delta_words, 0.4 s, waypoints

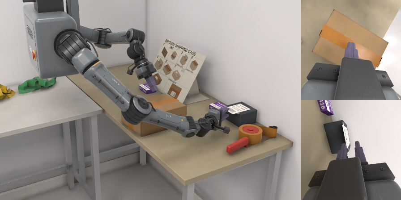R 369 880 1817, 64 0 77, 0 -100 0, 24. L 25 789 1891, 45 82 -36, -62 0 -78, 0. Base. Camera 972, 0 41 91, 100 -1 0

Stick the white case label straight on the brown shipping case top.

R right 24 down 17 away 17 cw 1 L right 0 tipaway 0 B500500500
